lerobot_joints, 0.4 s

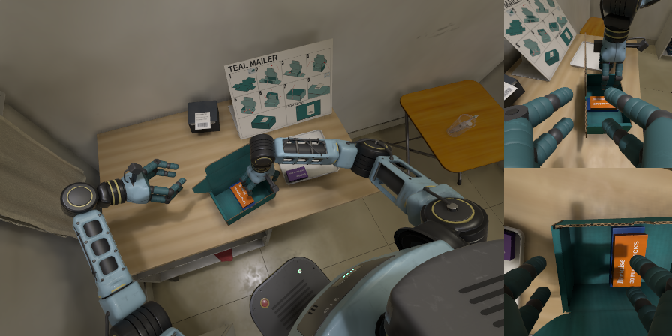R joints 52 27 -60 96 56 -100 -27, 473 -101 899, 1 1 -100, 13 99 1, 82, tips 18 -49 131, 19 49 131, -19 50 131, -19 -50 131. L joints 57 27 -29 62 102 -96 18, 568 120 1076, -11 -86 -50, -99 13 0, 30, tips 19 23 131, 19 -23 131, -19 -24 132, -19 23 131. Torso joints 735. Base. Camera 225 118 1701, 34 -26 -90, -62 -79 -1
{"right_j1.pos": 51.6, "right_j2.pos": 27.2, "right_j3.pos": -60.2, "right_j4.pos": 95.7, "right_j5.pos": 56.4, "right_j6.pos": -100.4, "right_j7.pos": -26.7, "right_grip.pos": 74, "right_thumb_x.pos": 18.4, "right_thumb_y.pos": -49.1, "right_thumb_z.pos": 130.7, "right_index_x.pos": 18.6, "right_index_y.pos": 49.5, "right_index_z.pos": 130.9, "right_middle_x.pos": -18.6, "right_middle_y.pos": 49.8, "right_middle_z.pos": 131.0, "right_ring_x.pos": -18.6, "right_ring_y.pos": -49.6, "right_ring_z.pos": 131.1, "left_j1.pos": 57.5, "left_j2.pos": 26.6, "left_j3.pos": -29.1, "left_j4.pos": 62.3, "left_j5.pos": 101.5, "left_j6.pos": -96.1, "left_j7.pos": 17.8, "left_grip.pos": 27, "left_thumb_x.pos": 18.5, "left_thumb_y.pos": 23.3, "left_thumb_z.pos": 131.0, "left_index_x.pos": 18.6, "left_index_y.pos": -22.8, "left_index_z.pos": 130.7, "left_middle_x.pos": -18.6, "left_middle_y.pos": -23.7, "left_middle_z.pos": 131.6, "left_ring_x.pos": -18.6, "left_ring_y.pos": 23.1, "left_ring_z.pos": 130.8, "t1.pos": 735.4, "forward.pos": 0.0, "left.pos": 0.0, "turn_left.pos": 0.0}

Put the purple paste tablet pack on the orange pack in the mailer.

{"right_j1.pos": 41.8, "right_j2.pos": 50.4, "right_j3.pos": -51.1, "right_j4.pos": 109.7, "right_j5.pos": 62.3, "right_j6.pos": -97.5, "right_j7.pos": -23.8, "right_grip.pos": 74, "right_thumb_x.pos": 18.5, "right_thumb_y.pos": -49.5, "right_thumb_z.pos": 130.5, "right_index_x.pos": 18.6, "right_index_y.pos": 50.1, "right_index_z.pos": 130.5, "right_middle_x.pos": -18.6, "right_middle_y.pos": 50.3, "right_middle_z.pos": 130.5, "right_ring_x.pos": -18.6, "right_ring_y.pos": -49.2, "right_ring_z.pos": 130.7, "left_j1.pos": 57.5, "left_j2.pos": 26.6, "left_j3.pos": -29.2, "left_j4.pos": 62.3, "left_j5.pos": 101.5, "left_j6.pos": -96.1, "left_j7.pos": 17.8, "left_grip.pos": 27, "left_thumb_x.pos": 18.5, "left_thumb_y.pos": 22.6, "left_thumb_z.pos": 131.2, "left_index_x.pos": 18.6, "left_index_y.pos": -23.1, "left_index_z.pos": 131.1, "left_middle_x.pos": -18.6, "left_middle_y.pos": -23.6, "left_middle_z.pos": 131.6, "left_ring_x.pos": -18.6, "left_ring_y.pos": 23.2, "left_ring_z.pos": 130.8, "t1.pos": 735.5, "forward.pos": 0.0, "left.pos": 0.0, "turn_left.pos": 0.0}
